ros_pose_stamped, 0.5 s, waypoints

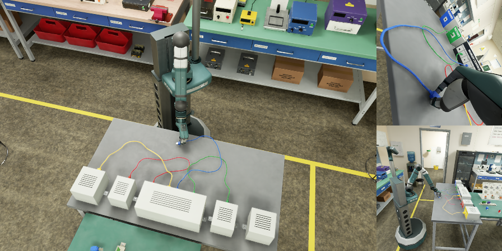R 459 -230 866, -5 -22 -98, 97 -24 0, 4, tips 15 32 125, 16 59 126, 7 44 66. Base. Camera 1374 -719 2369, -53 31 -79, 50 87 0
pose: {position: {x: 0.4593, y: -0.2300, z: 0.8659}, orientation: {x: 0.783, y: 0.612, z: -0.087, w: 0.070}}
gripper: {position: 0.0040}
thumb: {thumb_x: 0.0151, thumb_y: 0.0322, thumb_z: 0.1246}
index: {index_x: 0.0156, index_y: 0.0586, index_z: 0.1261}
middle: {middle_x: 0.0067, middle_y: 0.0438, middle_z: 0.0658}
base: {forward: 0.0000, left: 0.0000, turn_left: 0.000}

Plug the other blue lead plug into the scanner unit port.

pose: {position: {x: 0.4656, y: -0.2420, z: 0.8649}, orientation: {x: 0.689, y: 0.689, z: -0.157, w: 0.162}}
gripper: {position: 0.0000}
thumb: {thumb_x: 0.0152, thumb_y: 0.0403, thumb_z: 0.1226}
index: {index_x: 0.0168, index_y: 0.0516, index_z: 0.1238}
middle: {middle_x: 0.0066, middle_y: 0.0437, middle_z: 0.0650}
